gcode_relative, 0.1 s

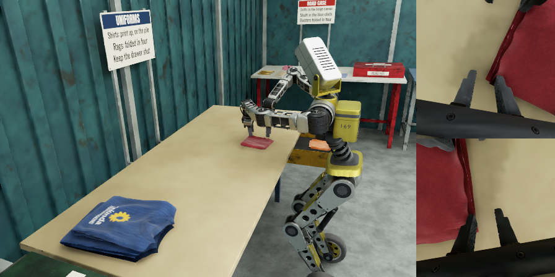R 377 -192 859, 6 -18 -98, 4 -98 19, 30. L 485 -186 858, -4 -30 -95, -6 95 -29, 30. Base. Camera -108 1711 1620, 40 -84 -37, -91 -41 -5

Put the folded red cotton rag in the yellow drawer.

T1 G91 G1 X-0.4 Y-0.2 Z3.5
T2 G91 G1 X-0.7 Y0.3 Z3.5 A-0.2 B0.0 C-0.1 S30.3
